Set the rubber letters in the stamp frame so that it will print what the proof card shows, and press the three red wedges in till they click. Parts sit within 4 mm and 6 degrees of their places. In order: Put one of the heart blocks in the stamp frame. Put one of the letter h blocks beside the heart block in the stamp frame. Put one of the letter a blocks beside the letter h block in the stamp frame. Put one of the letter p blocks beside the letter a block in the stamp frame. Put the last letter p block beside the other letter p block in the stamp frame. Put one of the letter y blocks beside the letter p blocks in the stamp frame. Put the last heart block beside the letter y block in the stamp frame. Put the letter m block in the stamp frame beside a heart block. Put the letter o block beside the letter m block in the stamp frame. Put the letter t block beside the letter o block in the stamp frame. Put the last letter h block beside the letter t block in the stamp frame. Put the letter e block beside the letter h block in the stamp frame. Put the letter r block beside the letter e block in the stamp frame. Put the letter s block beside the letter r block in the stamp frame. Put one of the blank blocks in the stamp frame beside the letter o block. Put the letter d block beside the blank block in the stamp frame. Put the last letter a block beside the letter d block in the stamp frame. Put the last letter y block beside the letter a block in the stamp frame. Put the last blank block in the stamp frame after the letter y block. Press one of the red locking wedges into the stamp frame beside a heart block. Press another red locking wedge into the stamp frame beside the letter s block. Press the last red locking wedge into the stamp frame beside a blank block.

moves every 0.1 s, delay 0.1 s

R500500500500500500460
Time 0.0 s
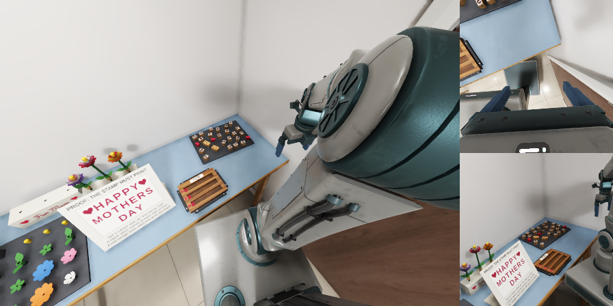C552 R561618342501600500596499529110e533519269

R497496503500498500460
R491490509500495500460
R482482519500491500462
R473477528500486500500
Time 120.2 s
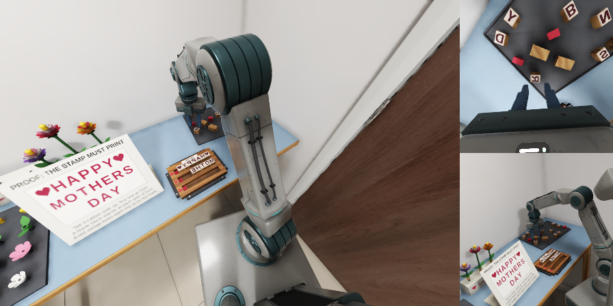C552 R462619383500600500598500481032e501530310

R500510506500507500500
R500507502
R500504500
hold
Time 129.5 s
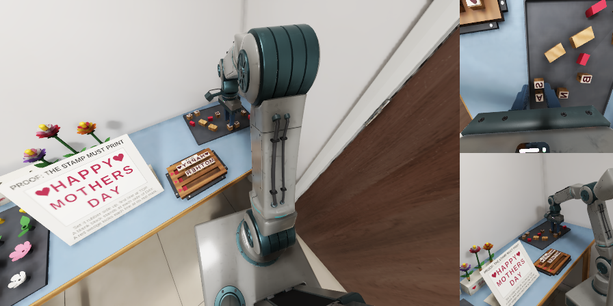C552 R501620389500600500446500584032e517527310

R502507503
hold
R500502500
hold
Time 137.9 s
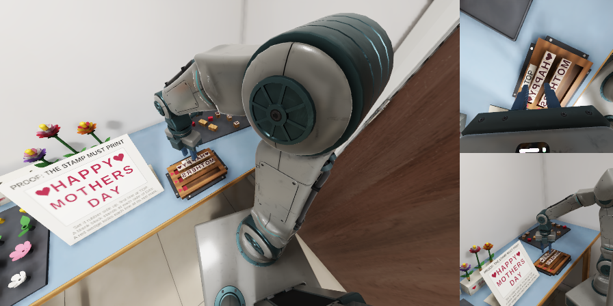C552 R465618342500600500595500468032e517520285

R517500553501455500500
R517500553501455500500
R517500553501455500500
R517501553501455500500
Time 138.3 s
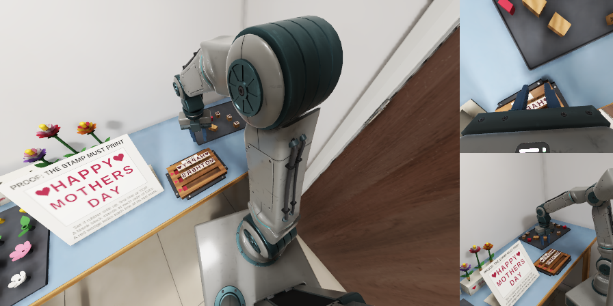C552 R472618363500600500596500529032e513523297

R516500551501456500500
R515500548501459500500
R513504540500467500500e496512528
R510508529500475500500
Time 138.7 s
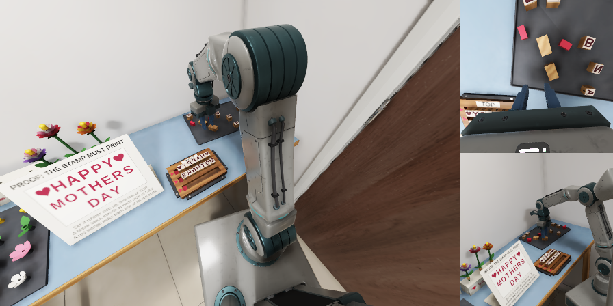C552 R478618383500600500564500577032e511527310

R505510516500485500500
R502509508501493500500
R500507503
R500505500
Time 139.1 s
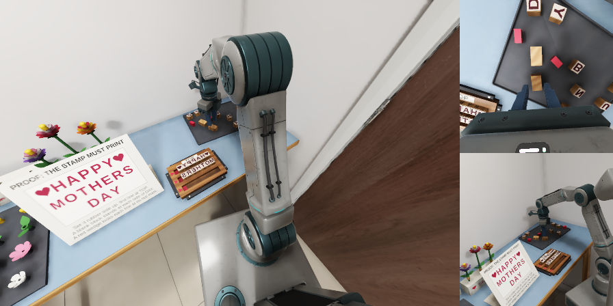C552 R480622389500600500548500588032e511530314

hold
hold
hold
R501505499
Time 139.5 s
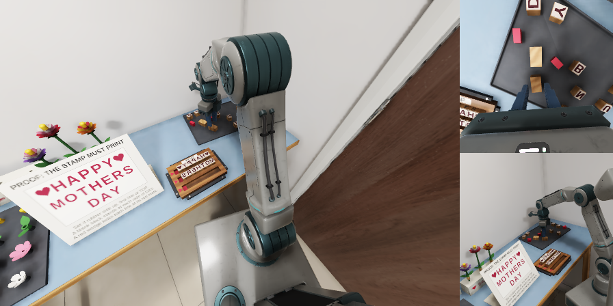C552 R480623389500600500548500588032e511530314

R502510498
R502514498
R501513499
R501510500
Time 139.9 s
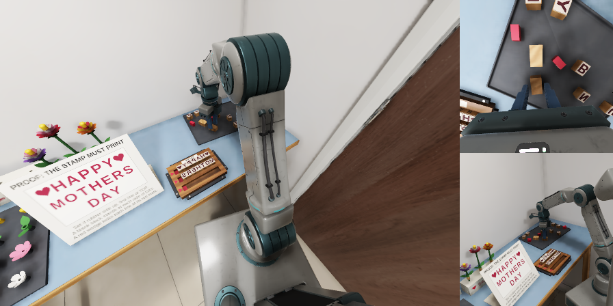C552 R481627389500600500548500588032e510530315

R500506501
R500503500
hold
hold
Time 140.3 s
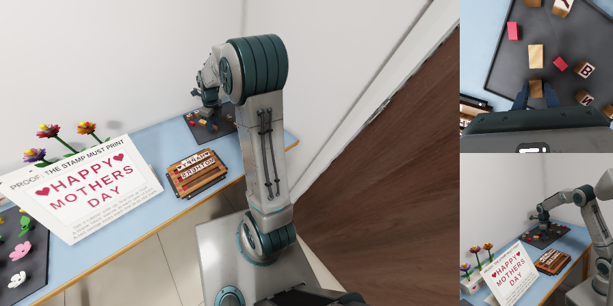C552 R481629389500600500548500588032e510531316

R500499500500500500468
hold
hold
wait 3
R500494500
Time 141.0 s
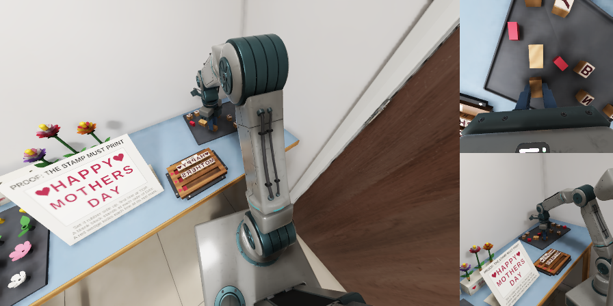C552 R481629389500600500548500588023e510531316

R500487500
R500479500
R501476499
R501476492500496500500
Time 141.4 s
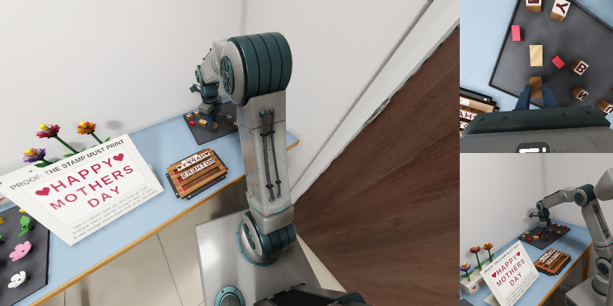C552 R481622389500600500548500588023e511529313

R502479482500491500500
R503487467500483500500
R504495454500476500500
R505499442500470500500
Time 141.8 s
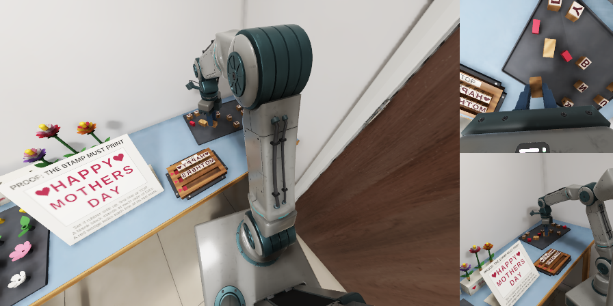C552 R482616377500600501528500596023e515524302

R505499436499467500500
R506499433499466500500
R505500432499466500500
R505500433500466500500
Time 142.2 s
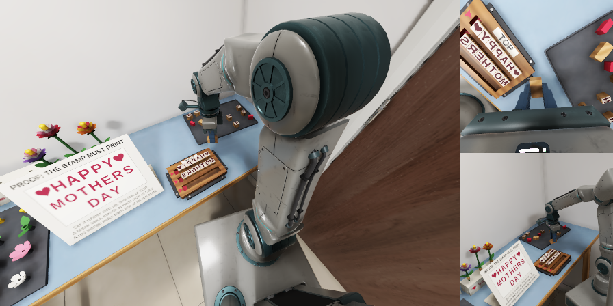C552 R484616351500600500482500598023e522519281

R505500437500468500500
R505502449499474500500
R503504463499481500500
R501509479499489500500
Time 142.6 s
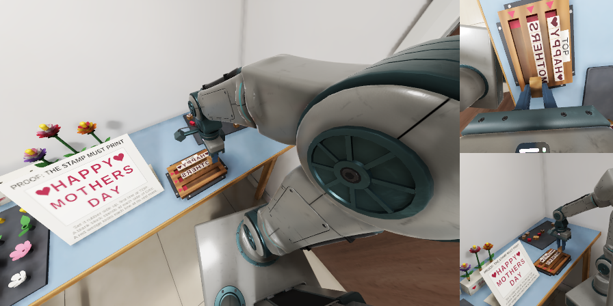C552 R486617330500600501447499585023e529519264

R501512490499494500500
R500514497
R500513499
R500509500
